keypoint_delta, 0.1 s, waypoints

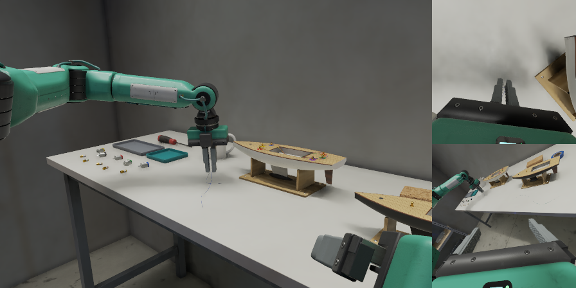R 133 178 233, -1 43 90, 89 42 -19, 110. L -29 313 953, 3 100 4, 99 -2 -16, 8. Camera 1153, -1 25 97, 100 4 0

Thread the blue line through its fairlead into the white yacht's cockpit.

R500500500500500501500499501 L499484498506500500497500502
